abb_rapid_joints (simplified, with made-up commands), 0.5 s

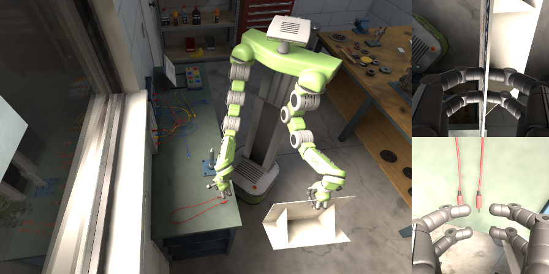R joints -28 41 21 40 135 127 -84, 594 78 71, 0 0 -100, -39 -92 0, 22, tips 18 -19 131, 18 19 130, -18 20 130, -18 -19 130. L joints 46 -19 90 46 112 157 -68, 365 493 146, 0 1 -100, 70 72 1, 0, tips 18 13 129, 18 -2 128, -18 -2 128, -18 13 129. Torso joints 668. Base. Camera 1071 376 1250, -48 -41 -78, -64 77 -1
T_ROB_R: MoveAbsJ [-28.2,40.6,21.0,39.8,135.1,126.8,-83.8], v10, fine, tool0;
T_ROB_R: g_MoveTo 22.2;
T_ROB_R: Set_thumb [18.2,-19.1,130.5];
T_ROB_R: Set_index [18.4,19.2,130.2];
T_ROB_R: Set_middle [-18.4,19.8,130.3];
T_ROB_R: Set_ring [-18.4,-19.2,130.4];
T_ROB_L: MoveAbsJ [46.1,-18.6,89.7,45.6,112.0,157.1,-68.3], v10, fine, tool0;
T_ROB_L: g_MoveTo 0.0;
T_ROB_L: Set_thumb [18.4,12.7,129.2];
T_ROB_L: Set_index [18.4,-1.6,128.4];
T_ROB_L: Set_middle [-18.4,-1.7,128.5];
T_ROB_L: Set_ring [-18.4,12.9,129.4];
Set_torso [667.9];
Set_base [0.0,0.0,0.0];

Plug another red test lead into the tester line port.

T_ROB_R: MoveAbsJ [-26.4,50.5,6.3,32.7,144.9,108.4,-74.2], v150, fine, tool0;
T_ROB_R: Set_index [18.4,19.9,130.1];
T_ROB_R: Set_middle [-18.4,19.6,130.2];
T_ROB_R: Set_ring [-18.4,-19.4,130.2];
T_ROB_L: MoveAbsJ [46.1,-18.9,89.9,45.9,112.1,157.1,-68.4], v10, fine, tool0;
T_ROB_L: Set_thumb [18.4,2.7,123.1];
T_ROB_L: Set_index [18.4,14.4,114.6];
T_ROB_L: Set_middle [-18.4,14.8,114.1];
T_ROB_L: Set_ring [-18.4,-5.1,116.5];
Set_base [0.1,0.1,0.0];
